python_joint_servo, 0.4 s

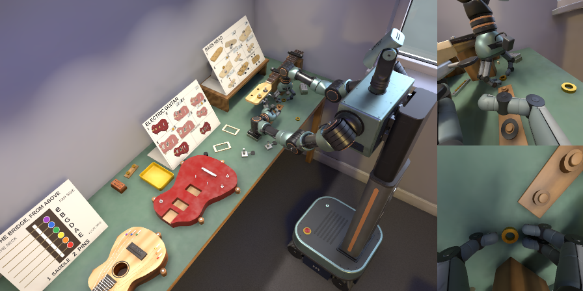R joints 42 1 53 1 -95 -51, 627 -249 0, 0 1 -100, 64 77 0, 35, tips 0 -26 130, 12 25 131, -12 25 131. L joints 34 -14 40 71 -73 -29, 584 -128 60, 8 -98 -19, -96 -2 -29, 56, tips 0 -28 106, 12 -102 130, -12 -100 131. Torso joints 707. Base. Camera -264 1227 1497, 48 -47 -74, -75 -66 -6
right.servo_j([0.735, 0.022, 0.923, 0.024, -1.658, -0.884])
right.gripper.move(0.035)
right.move_thumb(0.000, -0.026, 0.130)
right.move_index(0.012, 0.025, 0.131)
right.move_middle(-0.012, 0.025, 0.131)
left.servo_j([0.597, -0.236, 0.701, 1.243, -1.266, -0.512])
left.gripper.move(0.056)
left.move_thumb(0.000, -0.028, 0.106)
left.move_index(0.012, -0.102, 0.130)
left.move_middle(-0.012, -0.100, 0.131)
torso.move(0.707)
base.move(0.000, 0.000, 0.000)

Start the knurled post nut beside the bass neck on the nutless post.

right.servo_j([0.738, 0.022, 0.912, 0.023, -1.650, -0.884])
right.gripper.move(0.029)
right.move_thumb(0.000, -0.022, 0.130)
right.move_index(0.012, 0.021, 0.131)
right.move_middle(-0.012, 0.021, 0.130)
left.servo_j([0.595, -0.236, 0.706, 1.241, -1.265, -0.520])
left.gripper.move(0.058)
left.move_index(0.012, -0.107, 0.125)
